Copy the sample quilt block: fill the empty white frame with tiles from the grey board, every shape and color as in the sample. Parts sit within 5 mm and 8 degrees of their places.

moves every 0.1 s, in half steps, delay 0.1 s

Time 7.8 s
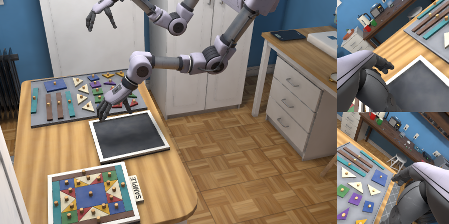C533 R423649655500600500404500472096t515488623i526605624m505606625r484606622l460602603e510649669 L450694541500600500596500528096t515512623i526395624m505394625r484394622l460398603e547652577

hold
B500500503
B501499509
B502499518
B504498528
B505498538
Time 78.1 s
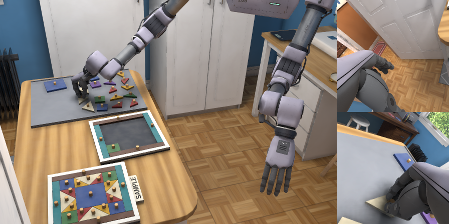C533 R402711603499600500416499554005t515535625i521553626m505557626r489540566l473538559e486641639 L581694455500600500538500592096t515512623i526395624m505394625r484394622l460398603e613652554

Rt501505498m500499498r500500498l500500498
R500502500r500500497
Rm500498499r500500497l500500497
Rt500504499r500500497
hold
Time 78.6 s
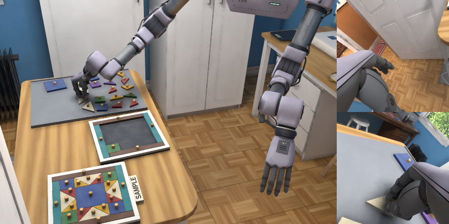C533 R401711603499600500416499554004t515536624i521553626m505558625r489540563l473538557e486641639 L581694455500600500538500592096t515512623i526395624m505394625r484394622l460398603e613652554

R500498500
R500488500r500501499l500501499
R500476500
R498458501
R501450497
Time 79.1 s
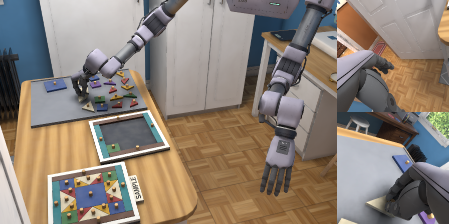C533 R402707603499600500416499554004t515536624i521553626m505558625r488541560l473539555e484639642 L581694455500600500538500592096t515512623i526395624m505394625r484394622l460398603e613652554

R509460485
R518482468
R531496447499498498500
R539496430
R548494417500498500500
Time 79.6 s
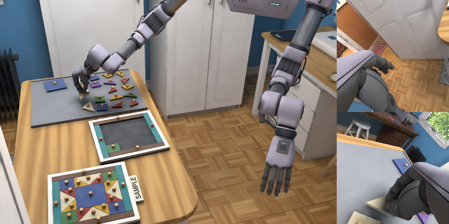C533 R407701593500600500415500553004t515536624i521553626m505558625r488541560l473539555e486641639 L581694455500600500538500592096t515512623i526395624m505394625r484394622l460398603e613652554

R551494409500498500500
R553496404500496500500
R553498404
R554500405
R554502405500498500500
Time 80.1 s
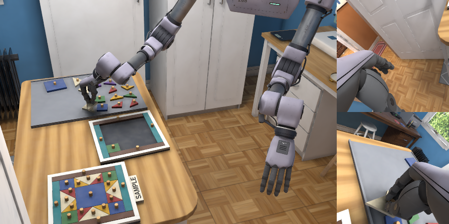C533 R421700570499600500414500551004t515536624i521553626m505558625r488541560l473539555e496650620 L581694455500600500538500592096t515512623i526395624m505394625r484394622l460398603e613652554

R553504404
R554506405500498500500
R554506405500498500500
R555508407501496502500
R550510412
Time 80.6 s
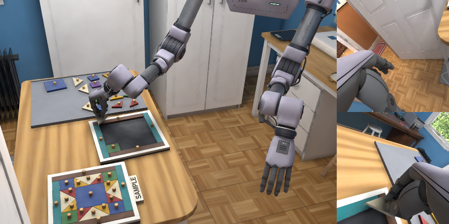C533 R435701545499600500413499549004t515536624i521553626m505558625r488541560l473539555e508652598 L581694455500600500538500592096t515512623i526395624m505394625r484394622l460398603e613652554

R546510422498498501500
R534506439
R525508458
R512520479
R504532494
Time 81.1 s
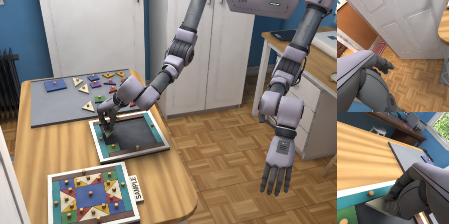C533 R443703532499600500413499549004t515536624i521553626m505558625r488541560l473539555e514650587 L581694455500600500538500592096t515512623i526395624m505394625r484394622l460398603e613652554

R500526500
hold
hold
hold
hold
hold
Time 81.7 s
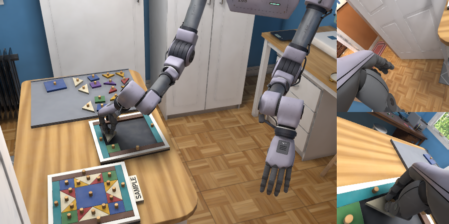C533 R443707531499600499413499549004t515536624i521553626m505558625r488541560l473539555e514649585 L581694455500600500538500592096t515512623i526395624m505394625r484394622l460398603e613652554

R497500499503502501500
R495502498503506501500
R497506497
R497512499
R500514500
R500512500
